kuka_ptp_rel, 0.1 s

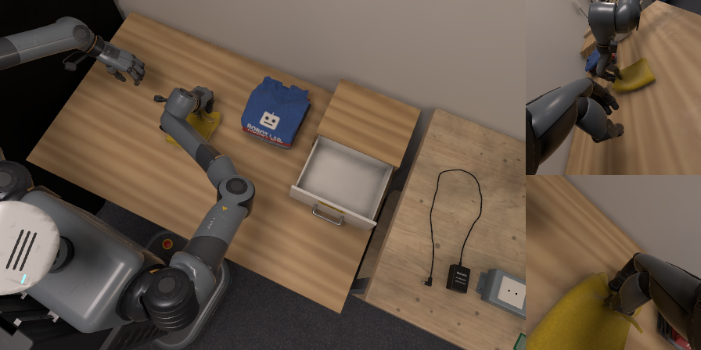R joints 66 10 -80 70 36 -66 77, 604 137 39, -9 -1 -100, 99 13 -9, 3, tips 16 28 124, 24 48 124, 6 48 125, -13 48 121. L joints 73 92 -86 99 135 -49 -64, 534 348 148, -1 0 -100, -40 92 0, 28, tips 17 -24 123, 26 -69 124, 6 -69 124, -15 -69 121. Torso joints 632. Base. Camera 193 -369 1196, 26 16 -95, 52 -86 0

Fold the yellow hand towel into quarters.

R: PTP_REL {A1 0.20, A2 -0.31, A3 0.11, A4 -0.75, A5 0.26, A6 0.26, A7 -0.38}
R: GRIP(1.5)
R: SET_thumb({thumb_x -2.0, thumb_y -20.8, thumb_z 7.0})
R: SET_index({index_x 1.0, index_y 21.3, index_z 5.1})
R: SET_middle({middle_x 0.0, middle_y 13.0, middle_z 3.0})
R: SET_ring({ring_x -1.0, ring_y 13.0, ring_z 1.0})
L: GRIP(28.1)
